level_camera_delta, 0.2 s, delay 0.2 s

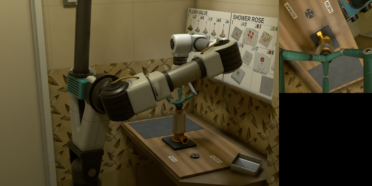R 164 549 1652, -1 100 2, -78 -1 62, 0, tips 0 -4 165, 5 3 165, -4 3 166. Camera 727, -1 27 96, 100 2 0

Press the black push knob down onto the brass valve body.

R499494501499500500510t500487502i510505501m490505501
